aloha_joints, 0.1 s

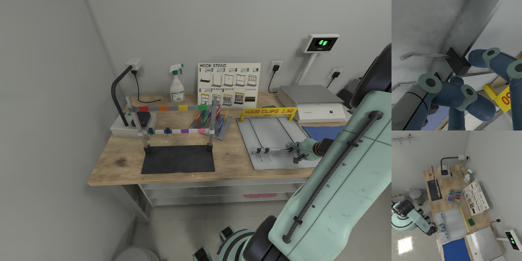R joints 82 27 123 87 37 -127, 165 -480 49, 53 -29 -80, 69 -39 61, 34, tips 0 29 102, 19 11 147, -20 11 147. Torso joints 256. Base. Camera 43 168 626, 60 -37 -71, -52 -85 0
[1.430, 0.466, 2.141, 1.517, 0.642, -2.225, 0.24, 0.000, 0.029, 0.102, 0.019, 0.011, 0.147, -0.020, 0.011, 0.147, 0.256, 0.000, 0.000, 0.000]

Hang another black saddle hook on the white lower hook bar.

[1.430, 0.465, 2.142, 1.517, 0.642, -2.225, 0.20, 0.000, 0.029, 0.102, 0.016, 0.009, 0.148, -0.017, 0.009, 0.148, 0.256, 0.000, 0.000, 0.000]
